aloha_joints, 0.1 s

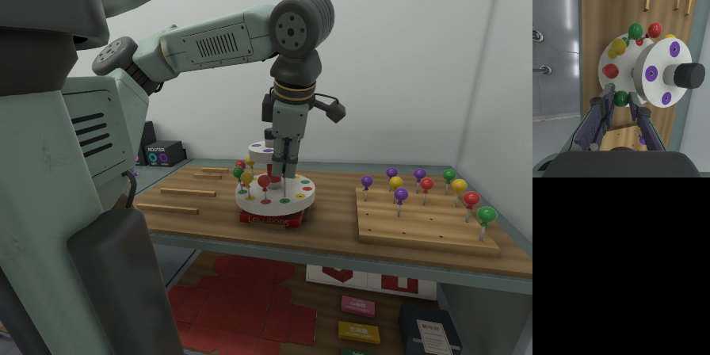R joints -21 119 62 128 69 109 -19, 496 -220 165, 40 15 -91, 92 -7 39, 24. Torso joints 607. Base. Camera 6 -255 335, 92 14 -38, 12 -99 -6
[-0.366, 2.069, 1.075, 2.229, 1.206, 1.911, -0.328, 0.20, 0.607, 0.000, 0.000, 0.000]

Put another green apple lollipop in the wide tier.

[-0.366, 2.066, 1.080, 2.234, 1.209, 1.907, -0.331, 0.18, 0.607, 0.000, 0.000, 0.000]
